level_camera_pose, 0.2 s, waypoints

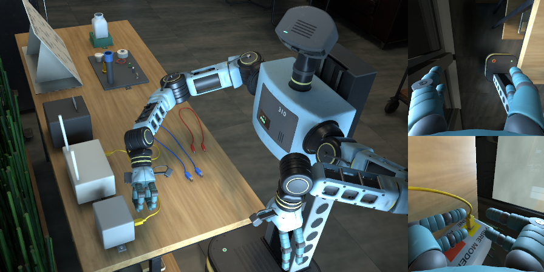R -100 962 801, 17 60 -79, 23 -80 -56, 27, tips 19 -22 109, 19 22 109, -19 22 109, -19 -21 109. L 232 823 623, 0 100 0, -43 0 90, 112, tips 19 66 131, 19 -66 131, -19 -66 131, -19 66 131. Base. Camera 1863, 4 64 77, 100 -7 0
R475741450517560421523420444027t500500500i500500500m500500500r500500500 L558706406500600500457500590112t500500500i500500500m500500500r500500500 B500500500

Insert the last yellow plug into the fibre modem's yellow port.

R476740450508574433531434431027i500500499r500500499
